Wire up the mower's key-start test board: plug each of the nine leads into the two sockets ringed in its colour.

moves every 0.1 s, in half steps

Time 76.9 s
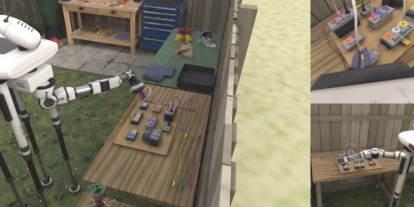C535 R490771658557559443428501430010e419716612

hold
hold
hold
R500514500
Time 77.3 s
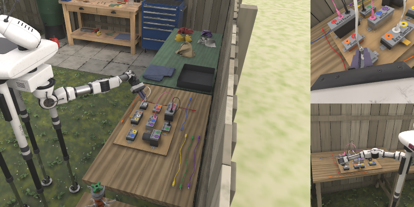C535 R490771658557559443428501430010e419716612

R500528500
R499530501
R500520500
R500514500
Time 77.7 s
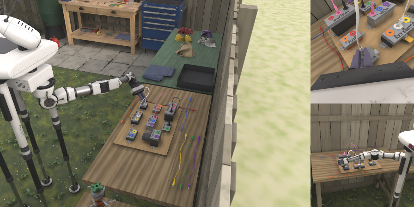C535 R490776658557559443428501430010e418720613

R500514500
R500520500e492508512
R501524499499500501500
R501526499
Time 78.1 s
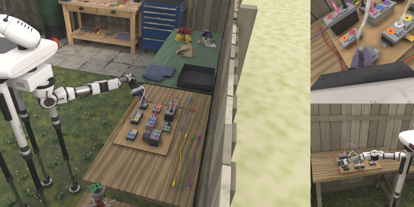C535 R490778658557558442428501430010e416721615

R501530499
hold
hold
hold
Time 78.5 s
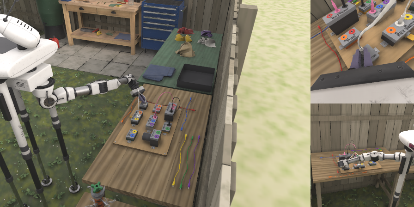C535 R490779658557557442428501430010e415722616

hold
hold
hold
R500508500
